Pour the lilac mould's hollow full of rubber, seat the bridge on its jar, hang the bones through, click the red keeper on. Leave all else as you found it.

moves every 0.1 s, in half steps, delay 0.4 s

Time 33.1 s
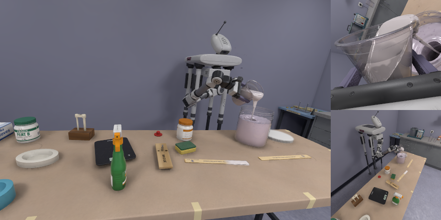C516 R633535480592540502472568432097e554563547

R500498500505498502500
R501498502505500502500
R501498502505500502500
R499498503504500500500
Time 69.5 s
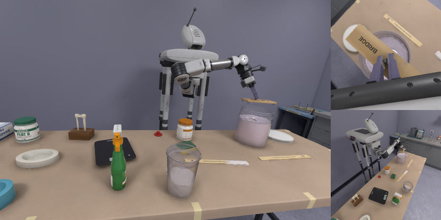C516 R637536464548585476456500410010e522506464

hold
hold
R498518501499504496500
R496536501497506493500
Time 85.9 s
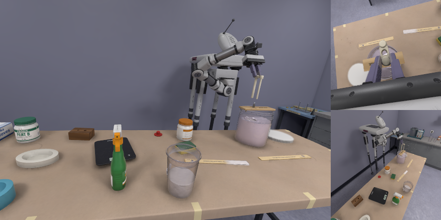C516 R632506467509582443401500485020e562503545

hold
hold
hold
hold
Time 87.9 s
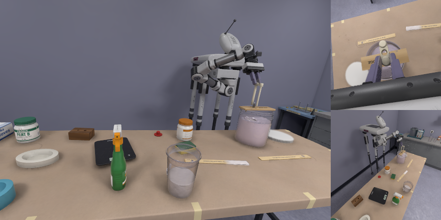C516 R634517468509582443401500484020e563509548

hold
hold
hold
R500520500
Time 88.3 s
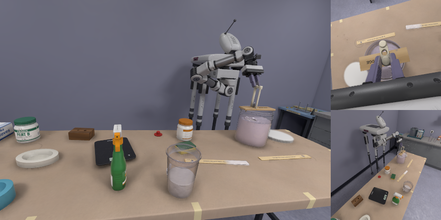C516 R634521468509582443401500485020e562510548

R499544498
R499562498
R499570498
R500570500
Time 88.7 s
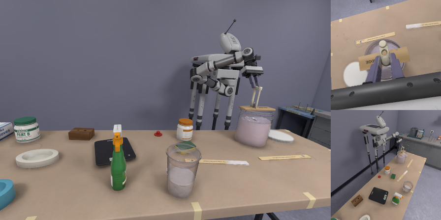C516 R634522468509582443401500485020e561511548

R498562501
R498546501
R500532500
R500522500
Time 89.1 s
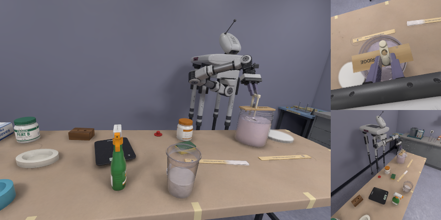C516 R634535468509582443401500485020e559516549

R500520500
R500520500
R500520500
R500514500
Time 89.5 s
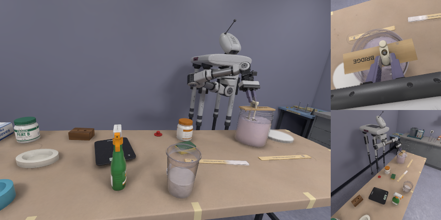C516 R634544468509582443401500485020e557522550

hold
hold
hold
R500498500500502500520
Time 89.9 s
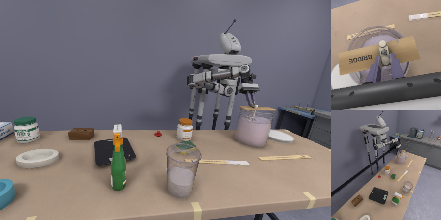C516 R634548468509582443401500485020e557524550

hold
hold
hold
hold
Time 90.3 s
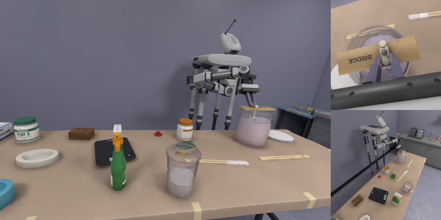C516 R634548468509582443401500485020e557524550

hold
hold
hold
R500480504
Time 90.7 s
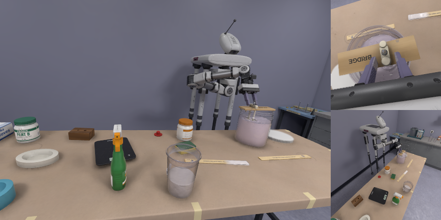C516 R634548468509582443401500486040e557524550

R495460509500500500510
R472448511500502500500
R446450510500506500500
R415460508500508500500
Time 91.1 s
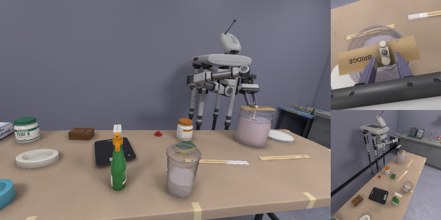C516 R634548468509582443401500486040e557524550

R396472504501510502500
R385480502500512500500
R385482502500514500500e483522554
R383486503500514500500e487522548
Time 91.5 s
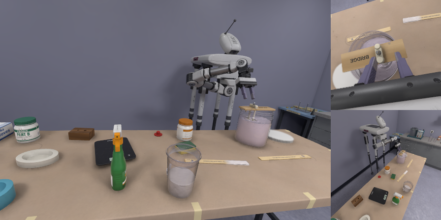C516 R626538470507582443401500488048e556521554

R384488500501512502500e489520543
R382494501500512500500
R383496503500512500500
R383498503500514500500
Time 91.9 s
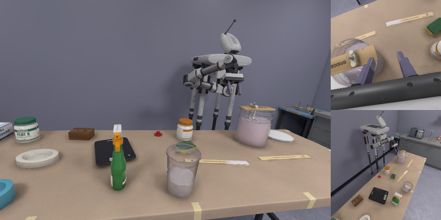C516 R603533471502582442400500497050e552524566

R383498503501514502500
R383502503501514502500
R385504502500512500500
R385512502500512500500
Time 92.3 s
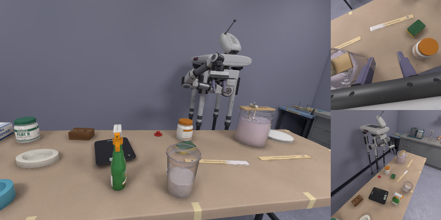C516 R579532471498582443400501505050e550529575

R387522502500514500500
R389536503500516500500
R394546503500516500500
R400558503499514503500
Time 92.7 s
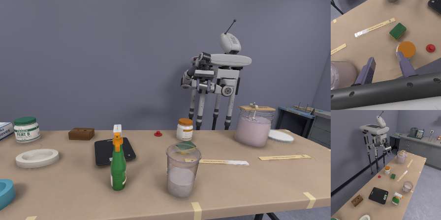C516 R555533471493582443401501514050e549531580

R406568502499514503500
R416578501500514500500
R423586502500514500500
R432594501500514500500
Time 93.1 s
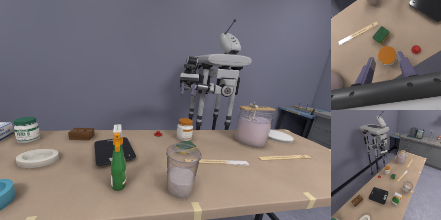C516 R533541472487582445403501524050e548534583

R437598503500514500500
R441600502500512500500
R442600501501512502500
R442596501501512502500
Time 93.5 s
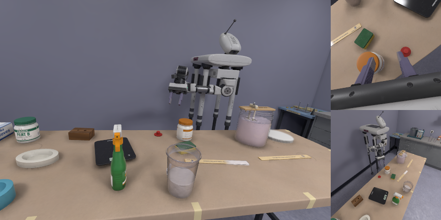C516 R516558472481582446406500533050e548542584

R447590502500512500500
R456572502500510500500
R468552502500508500500
R484526502
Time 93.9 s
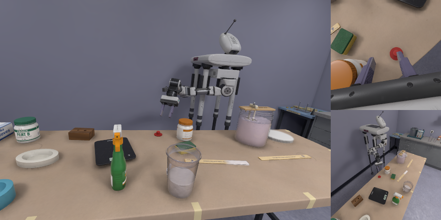C516 R504578472477583449409500541050e549552584

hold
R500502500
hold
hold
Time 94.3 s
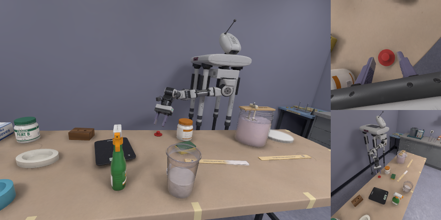C516 R496592473474583450412500547050e550558582

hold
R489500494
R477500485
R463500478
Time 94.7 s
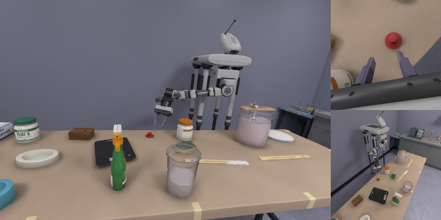C516 R496592473474583450412500547050e550559582

R458500476
R461500477498500501500
R469500482
R481500490
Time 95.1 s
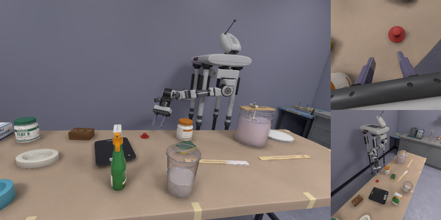C516 R493593471474583450412500547050e550558580

hold
hold
hold
R485508489
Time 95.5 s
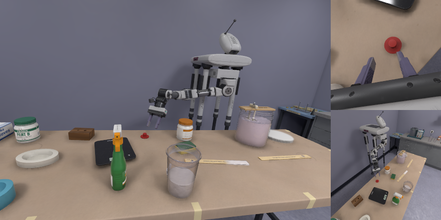C516 R486593467474583450412500547050e550556571

R472516477
R462524468
R460526469
R469526476
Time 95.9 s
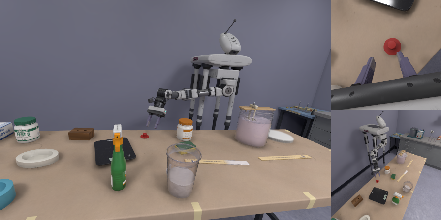C516 R485593466474582450412500547050e550555570

R482526488
R491528495
R497526497
R499516498
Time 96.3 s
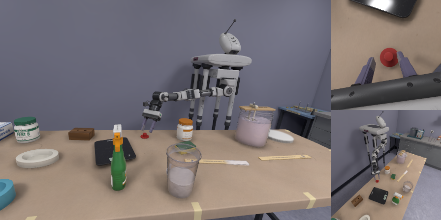C516 R477598460474583450412500547050e553554558

hold
hold
R500500500500500500460
R500502500500500500460
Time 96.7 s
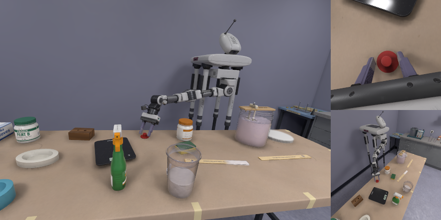C516 R476603459474583450412500547050e555554552

R500502500500500500460
R500500500
hold
R500500500500500500464
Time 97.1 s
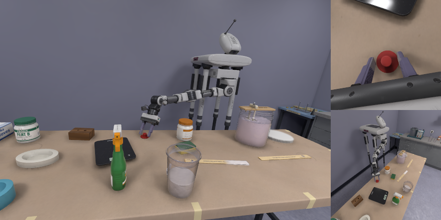C516 R476603459473582450412500547050e555555553

R500500500
hold
hold
hold
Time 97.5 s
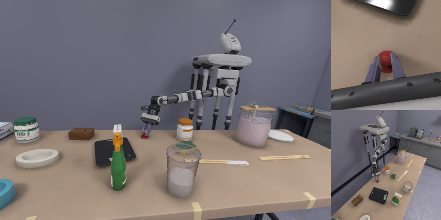C516 R476604459473582450412500547022e555555552

hold
hold
R502478499
R504454500
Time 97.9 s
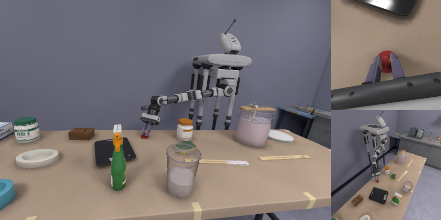C516 R476604459473582450412500547022e555555552

R520426503500498500500
R538412504500494500500
R562410506500490500500
R578414508500488500500
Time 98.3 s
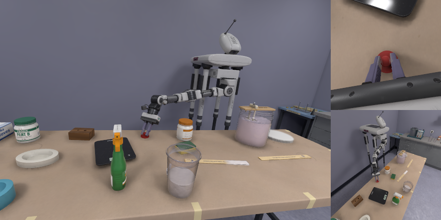C516 R476601459473582450412500547022e555554553

R589420508500488500500e486492553
R592420509501486497500e492488546
R594422508501486497500
R595424508502486499500
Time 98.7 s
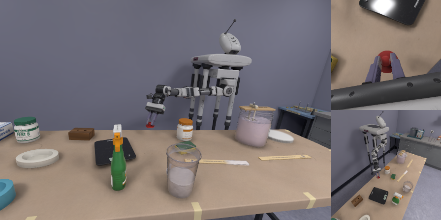C516 R485584460475582449410500543022e552549561

R600430508500486500500
R602434509500486500500
R606440508499486498500
R611446508501486497500
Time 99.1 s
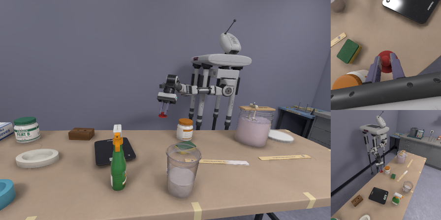C516 R504568462480582447406500535022e549546571

R613454509501486497500
R616462510500486500500
R618468510500486500500
R620474509500486500500
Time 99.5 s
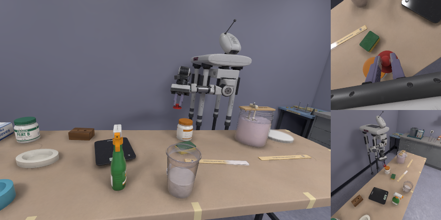C516 R524554464485582445404500526022e548542577

R621478508501486497500
R622482510501486497500
R622484510500486500500
R620484511500488500500e503486475
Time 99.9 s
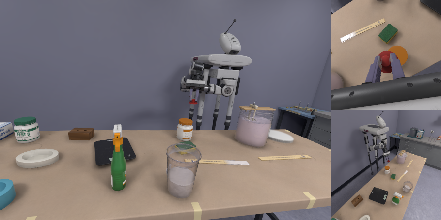C516 R548547466490582444402499517022e548538580

R620484511500488500500
R620484511501486497500
R620484511500486500500
R620482511500486500500
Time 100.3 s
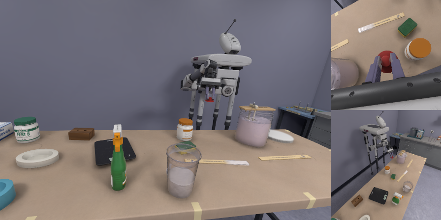C516 R573543469495582443400499508022e549535578

R620484511500488500500
R618484512501488497500
R617484512499488498500
R611484510500488500500
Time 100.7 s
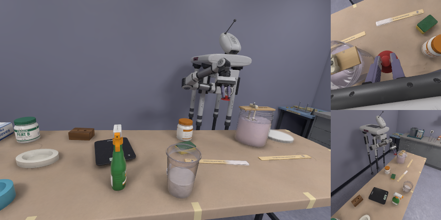C516 R597539471500582443400499499022e550531571

R592488509500490500500
R567492506500492500500
R534494504
hold
